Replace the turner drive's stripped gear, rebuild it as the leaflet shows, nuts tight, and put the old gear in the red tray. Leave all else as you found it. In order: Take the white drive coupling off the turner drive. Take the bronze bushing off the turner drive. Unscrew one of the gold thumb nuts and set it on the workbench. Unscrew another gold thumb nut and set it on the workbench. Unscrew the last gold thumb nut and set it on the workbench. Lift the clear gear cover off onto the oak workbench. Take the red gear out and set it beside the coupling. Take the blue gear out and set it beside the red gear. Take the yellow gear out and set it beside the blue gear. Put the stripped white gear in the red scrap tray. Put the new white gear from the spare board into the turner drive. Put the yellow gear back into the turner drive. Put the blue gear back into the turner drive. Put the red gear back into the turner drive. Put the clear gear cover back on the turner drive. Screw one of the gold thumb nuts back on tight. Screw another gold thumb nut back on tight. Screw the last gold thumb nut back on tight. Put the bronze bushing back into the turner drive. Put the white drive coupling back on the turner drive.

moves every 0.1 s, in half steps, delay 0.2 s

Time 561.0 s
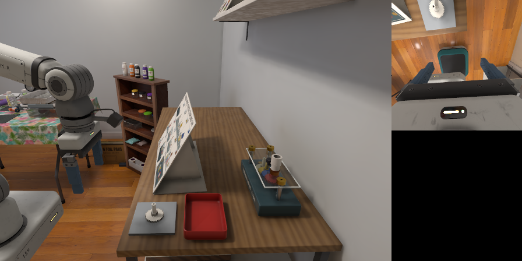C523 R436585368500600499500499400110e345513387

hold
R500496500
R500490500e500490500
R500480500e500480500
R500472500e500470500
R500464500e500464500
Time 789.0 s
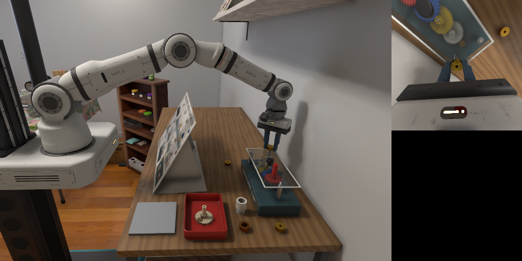C523 R574607447500600500421500562026e487515435

R501500497500386500500
R501500497500380500500
R501500497500380500500
R500500500502382499500
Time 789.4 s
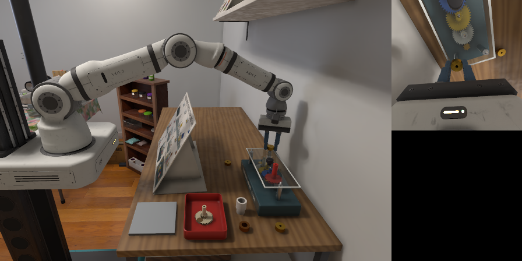C523 R574607447500600500400500503030e488515435

R499498503502382499500
R498498501500382500500
R500500500500382500500
R500500500500382500500
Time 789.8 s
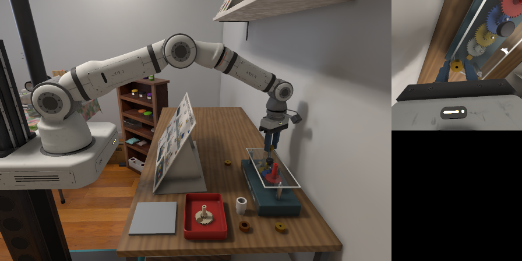C523 R574607447500600500425500434033e488515435

R500500500502382499500
R498498501502382499500
R500498500500382500500
R500500500500382500500
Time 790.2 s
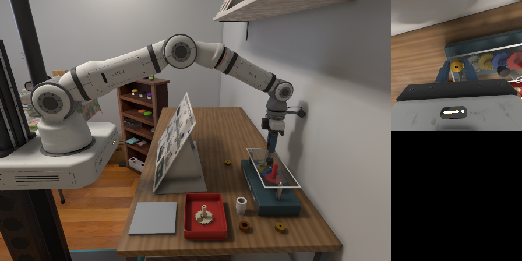C523 R574607447500600500501500400033e488515435

R500500500500382500500
R499500498502382499500
R499498498502382499500
R500500500502382499500
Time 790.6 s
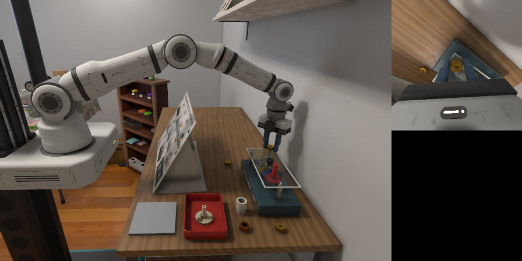C523 R574607447500600500583500444033e488516435

R500498500499382498500
R498500501499382498500
R498498501502382499500
R500500500502388499500
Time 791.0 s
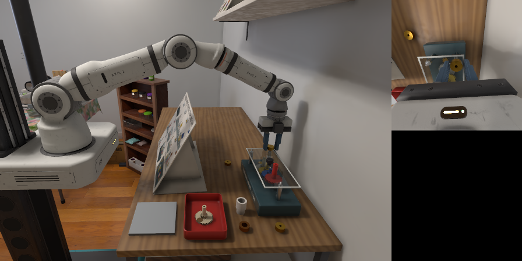C523 R574607447500600500597500526033e488515435

R502500499500428500500
hold
R498498501500496500500
hold
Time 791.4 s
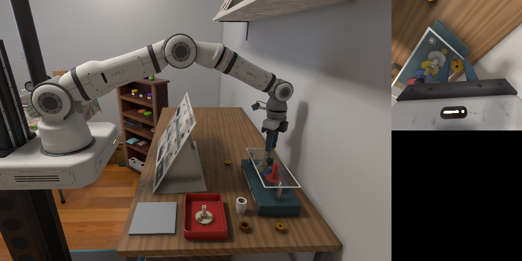C523 R574607447500600500562500578033e488516435

hold
R500500500500502500467
hold
R500500500500504500500
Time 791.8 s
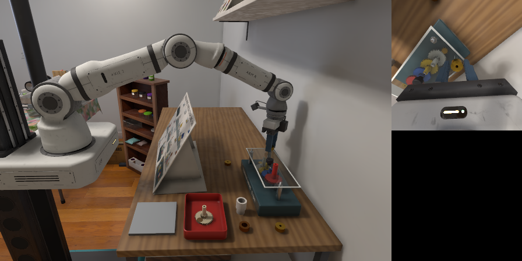C523 R574607447500600500562500578033e488515435

R500500500500512500500
R500500500500548500500
R500500500500586500500
R500500500500610500500
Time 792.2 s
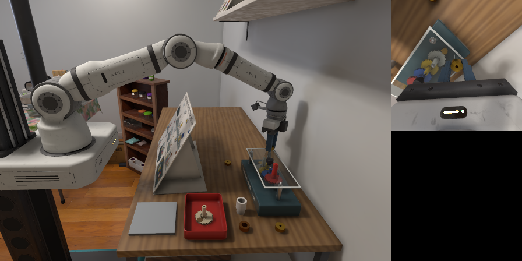C523 R574607447500600500565500576027e488516435

R500500500498616501500
R500500500498618501500
R500500500498618501500
R500500500498618501500
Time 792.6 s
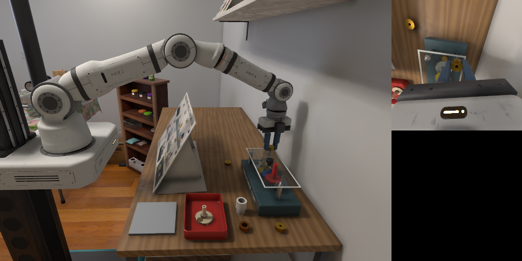C523 R574607447500600500600500504027e488515435

R500500500500618500500
R500500500500618500500
R502500499501618502500
R502500499501618502500
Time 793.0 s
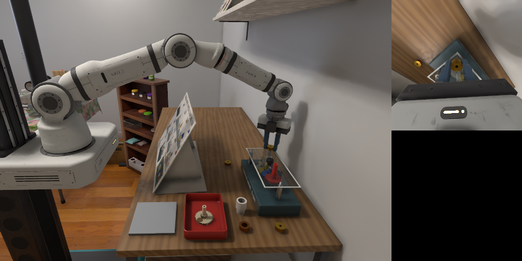C523 R574607447501600500568500427027e487515435

R502500499498620501500
R502500499500620500500
R502500499500618500500
R502500499500618500500
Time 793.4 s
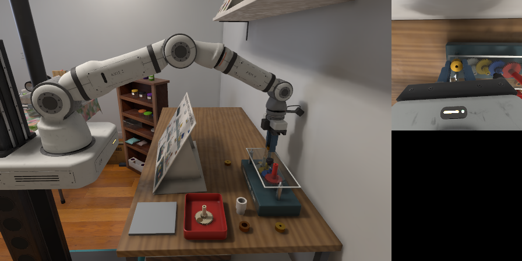C523 R574607447500600500489500401027e488515435

R502500499498618501500
R501500497498618501500
R501500497498618501500
R501500497498618501500
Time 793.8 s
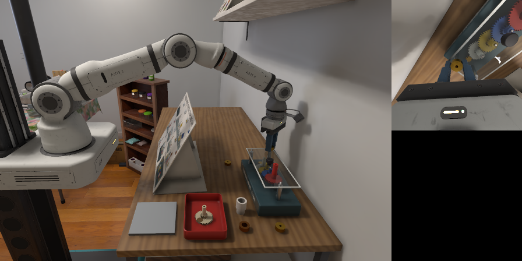C523 R574607447500600500424500434027e488515435

R501500497498618501500
R501500497499618503500
R501500497499612503500
R501500497500572500500
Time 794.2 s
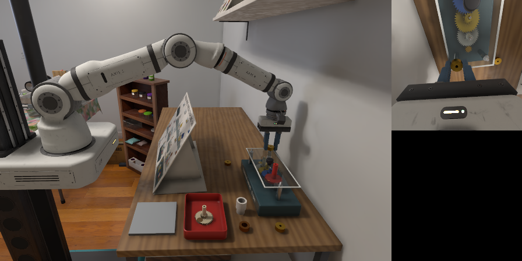C523 R574607447501600500401501514027e487515435

R499500498500528500500
hold
hold
R499500498500498500510
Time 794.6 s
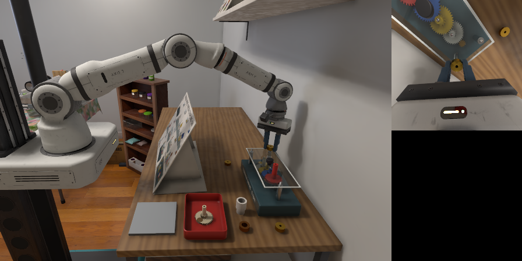C523 R574607447500600500422500563027e488515435

R499500498500490500507
R499500498500452500500
R500500500500410500500
R500500500500388500500
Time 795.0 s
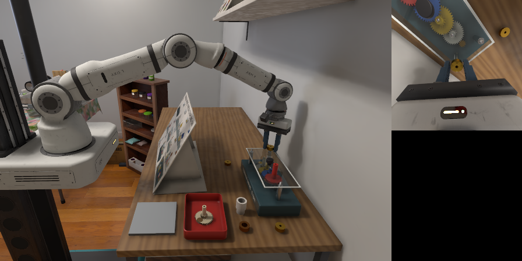C523 R574607447500600500418500558035e488515435

R500500500500382500500
R500498500502382499500
R500498500502382499500
R500498500500382500500
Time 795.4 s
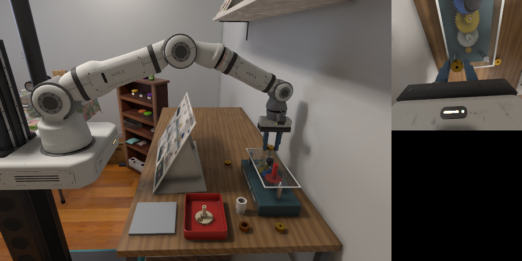C523 R574607447500600500400500492034e488515435

R500500500500382500500
R498500501500382500500
R500500500500382500500
R500498500500382500500
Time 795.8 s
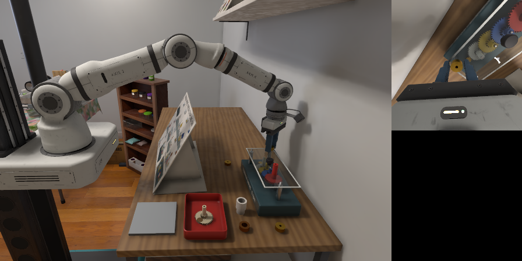C523 R574607447500600500450500414034e488515435

R500500500502382499500
R500498500502382499500
R499498498500382500500
R500500500500380500500
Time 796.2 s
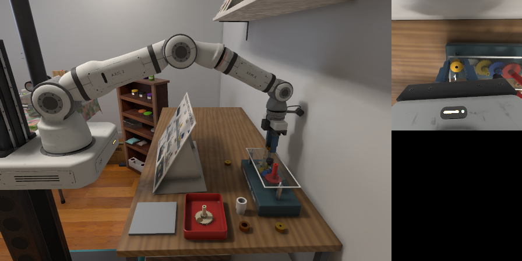C523 R574607447500600500522500402034e488515435

R498500501500380500500
R500500500502382499500
R500498500502382499500
R500500500500382500500
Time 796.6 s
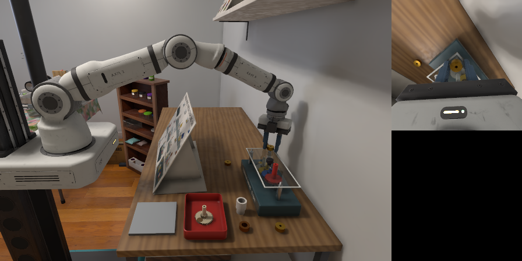C523 R574607447500600500593500463034e488516435

R500500500499382498500
R498500501502382499500
R499498498502390499500
R499498498500430500500
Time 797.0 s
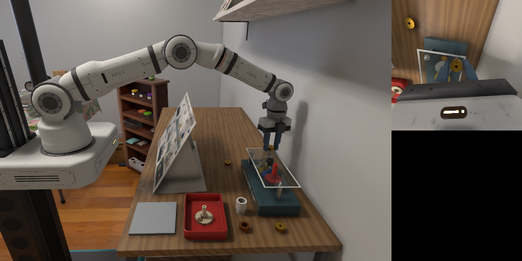C523 R574607447500600500593500536034e488516435

R500498500500472500500
hold
R500500500
hold
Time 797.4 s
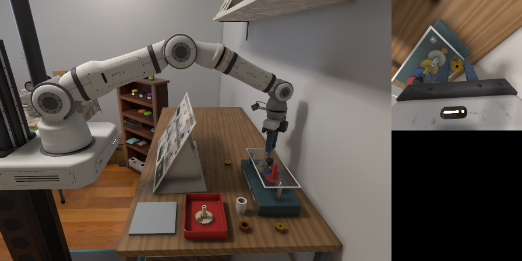C523 R574607447500600500562500579034e488516435

hold
R500500500500502500467
hold
R500500500500504500500
R500498500500512500500
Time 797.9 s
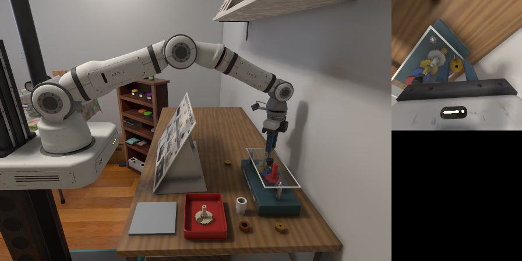C523 R574607447500600500562500578027e488516435

R500500500500548500500
R500500500500586500500
R500500500498610501500
R500500500498616501500
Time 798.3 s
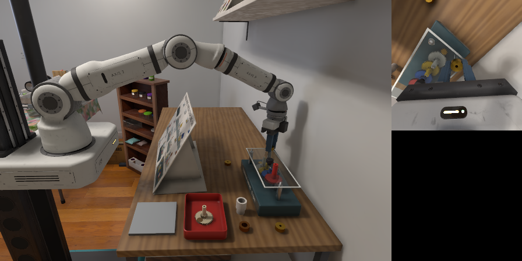C523 R574607447500600500573500568027e488516435

R500500500498618501500
R500500500498618501500
R500500500498618501500
R500500500498618501500
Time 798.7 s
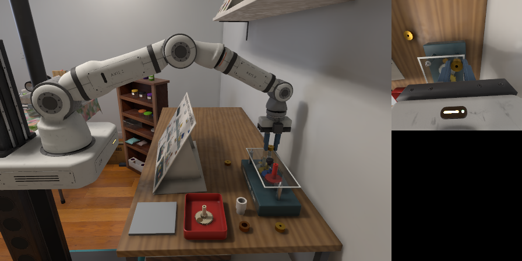C523 R574607447500600500600500493027e488515435

R500500500498618501500
R502500499500618500500
R502500499500618500500
R502500499500618500500
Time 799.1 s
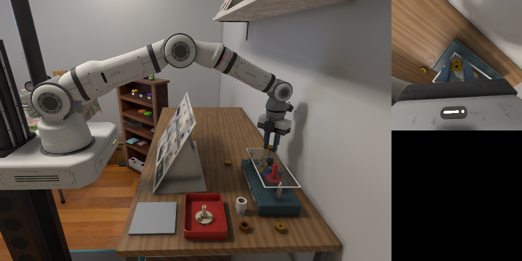C523 R574607447500600500551500414027e487515435

R502500499500620500500
R502500499500620500500
R502500499499618503500
R502500499499618503500
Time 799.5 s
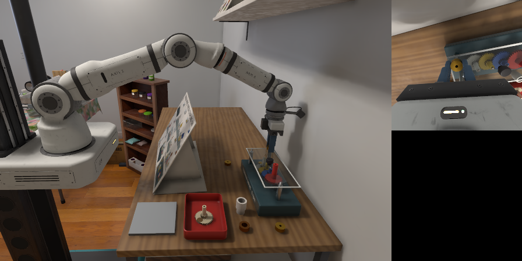C523 R574607447501600500468500405027e487515435

R501500497498618501500
R501500497498618501500
R501500497498618501500
R501500497498618501500
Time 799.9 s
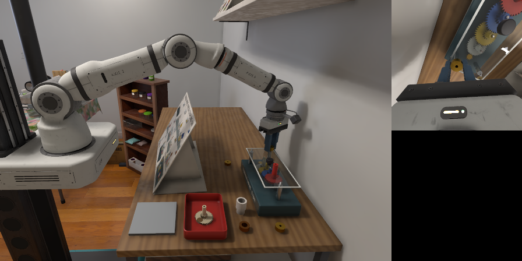C523 R574607448500600500408500462026e488515435

R501500497498618501500
R501500497498612501500
R501500497499572503500
hold
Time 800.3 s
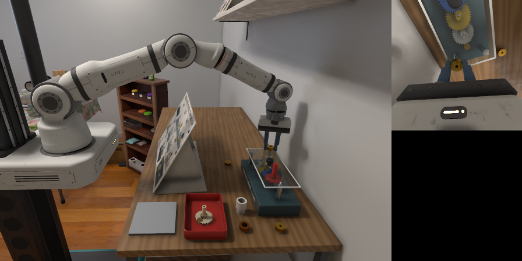C523 R574607448501600500406501535026e488515435

hold
R499500498500500500500
hold
hold
R499500498500498500510
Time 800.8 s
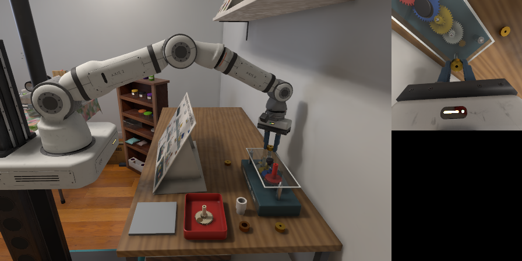C523 R574607448500600500422500563026e488515435

R499500498500490500507
R499500498500450500500
R499500498500410500500
R499500498500388500500
R500498500500382500500
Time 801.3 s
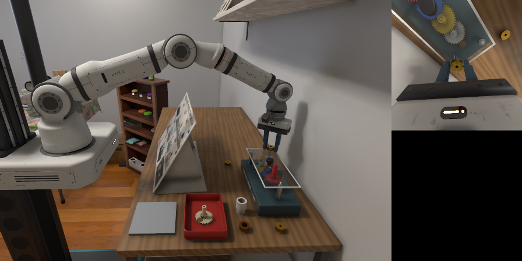C523 R574607447500600500414500551034e488516435

R500498500502382499500
R500498500502382499500
R500500500500382500500
R500500500500382500500
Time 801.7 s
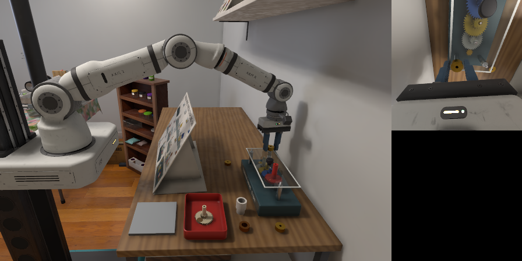C523 R574607447500600500404500471033e488515435

R498500501500382500500
R499498498500382500500
R500498500500382500500
R500500500502382499500
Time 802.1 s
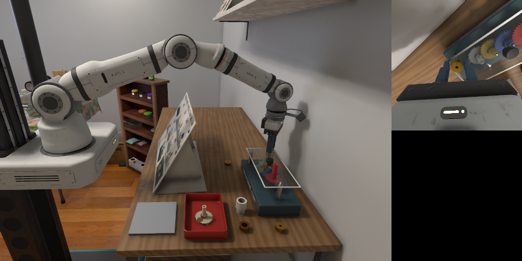C523 R574607447500600500469500405033e488516435

R500500500502382499500
R499498498500382500500
R500500500500382500500
R498500501500382500500
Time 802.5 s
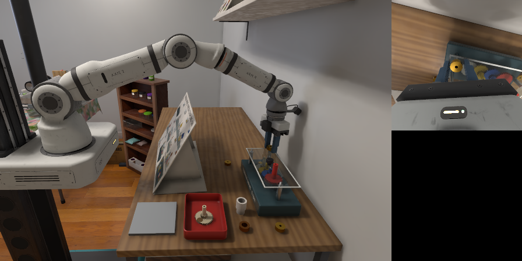C523 R574607447500600500542500409033e488515435

R498500501502382499500
R500498500502382499500
R500500500502382499500
R500500500499382498500
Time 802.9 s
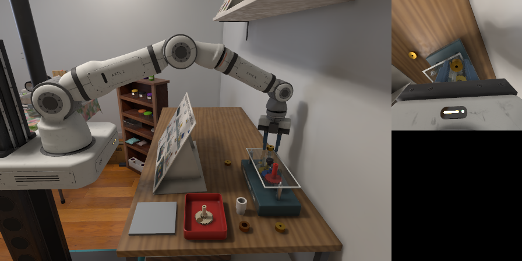C523 R574607447500600500596500473033e488516435

R500500500499382498500
R500498500502388499500
R500498500502428499500
hold
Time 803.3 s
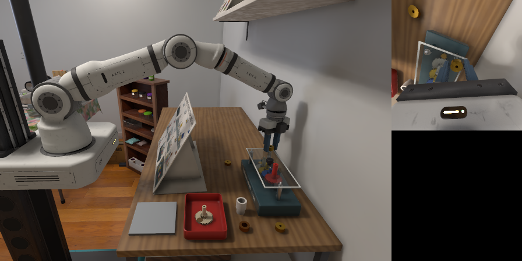C523 R574608447500600500584500555033e488516435

R500498500500496500500
hold
hold
R497500499500502500467
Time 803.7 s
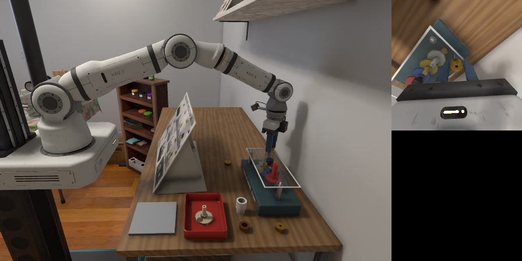C523 R574607447500600500562500578033e488516435

hold
R500500500500504500500
R500500500500512500500
R500500500498548501500
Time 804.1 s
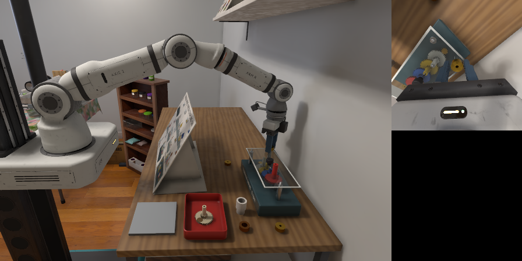C523 R574607447500600500563500578029e488516435

R500500500498586501500
R500500500500610500500
R500500500498616501500
R500500500498618501500
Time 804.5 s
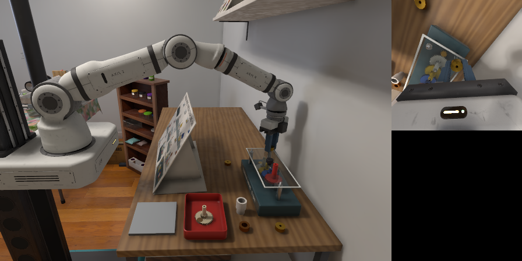C523 R574607447500600500584500554027e488516435

R500500500498618501500
R500500500500618500500
R500500500500618500500
R500500500500618500500
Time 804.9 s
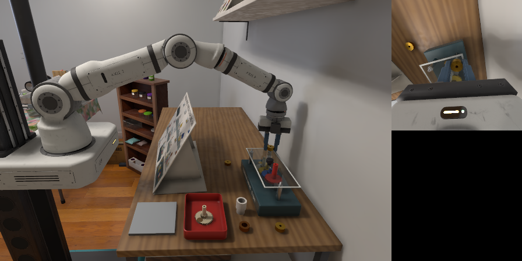C523 R574607447500600500592500462027e488515435

R502500499499618503500
R502500499499620503500
R502500499500620500500
R502500499499618498500
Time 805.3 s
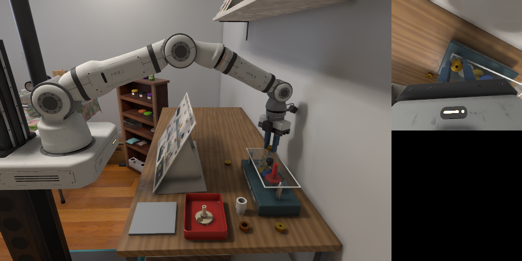C523 R574608447500600500532500405027e488516435

R502500499500618500500
R502500499498618501500
R502500499498618501500
R501500497498618501500
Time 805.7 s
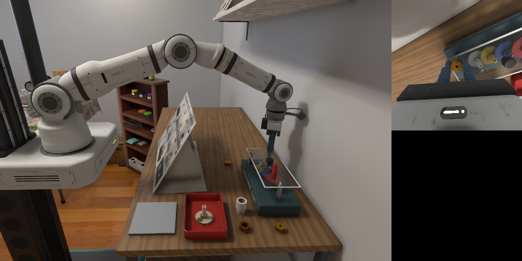C523 R574608447500600500449500414027e488516435

R501500497498618501500
R501500497498618501500
R501500497498618501500
R501500497498618501500
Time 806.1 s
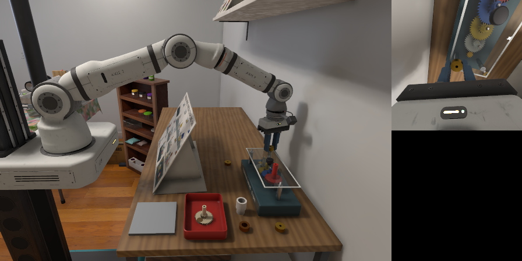C523 R574608447500600501404500472027e488515435

R501500497499612503500
R501500497499572503500
hold
R499500498500504500500
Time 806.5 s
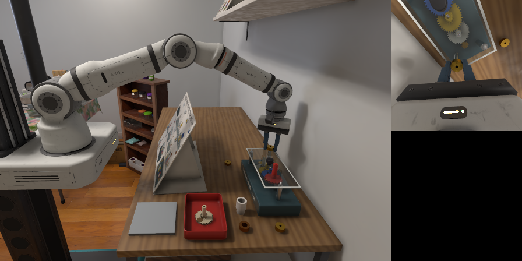C523 R574608447500600500419500559027e488516435

hold
hold
R499500498500498500510
R499500498500488500507
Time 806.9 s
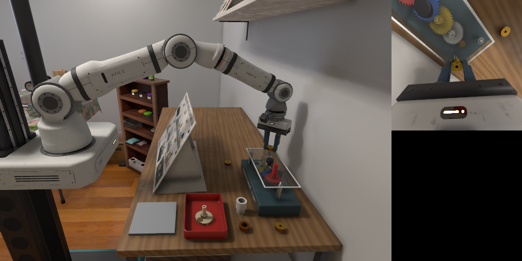C523 R574608447500600500422500563027e488515435

R499500498500450500500
R499500498500408500500
R500500500500386500500
R500498500502382499500
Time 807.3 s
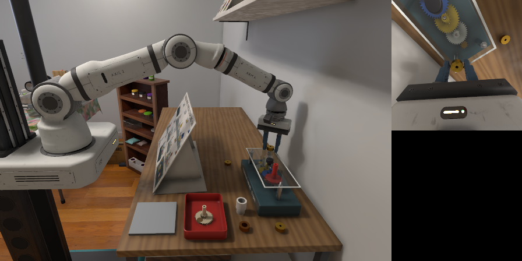C523 R574608447500600500406500533034e488516435

R500498500502380499500
R500498500500380500500
R500500500500380500500
R500500500500380500500
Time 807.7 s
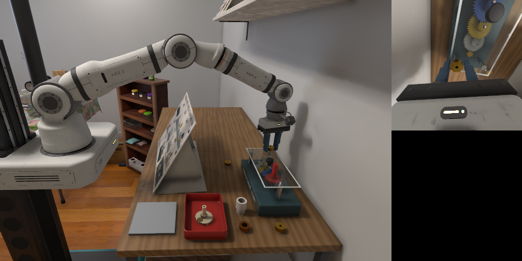C523 R574608447500600500414500449034e488516435

R500498500502378499500
R498498501502378499500
R500500500500380500500
R500500500500388500500
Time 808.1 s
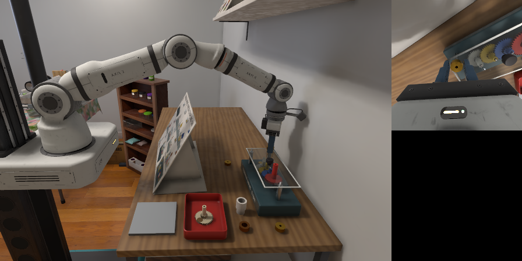C523 R574608447500600500473500404034e488516435

R500500500500428500500
R500498500500472500500
hold
hold
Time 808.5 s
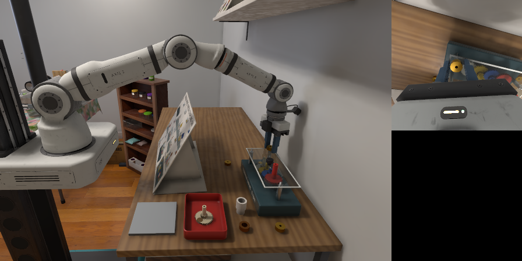C523 R574608447500600500536500407034e488516435

R497500499500502500467
hold
R500500500500504500500
R500500500500512500500
R502500499500542500500
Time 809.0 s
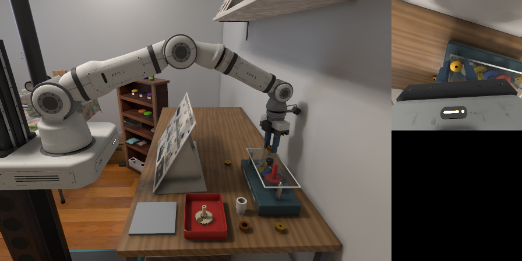C523 R574608447500600500536500407029e488516435

R502500499500576500500
R502500499500596500500
R502500499498602501500
R502500499498604501500
